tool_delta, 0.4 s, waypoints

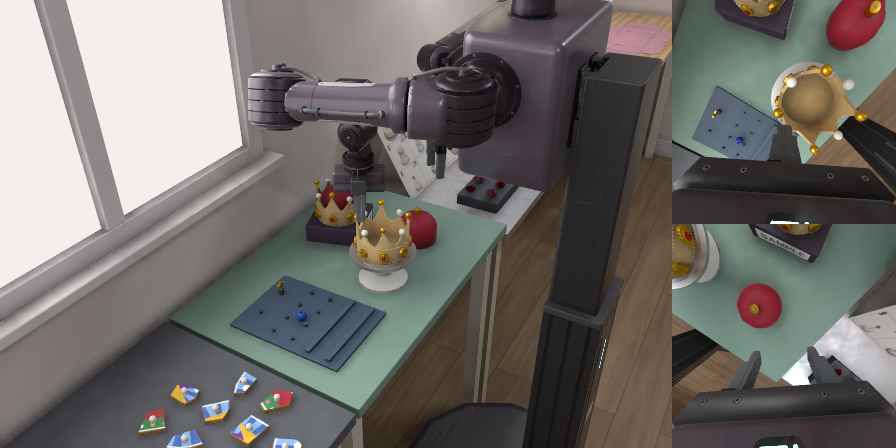R 218 785 1481, 0 100 0, -19 0 98, 66. L 16 767 1233, 0 100 0, 100 0 -7, 0. Base. Camera 966, -3 54 84, 100 5 0

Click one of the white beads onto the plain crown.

R500499500500500500500 L482508522500500500501 B500500500
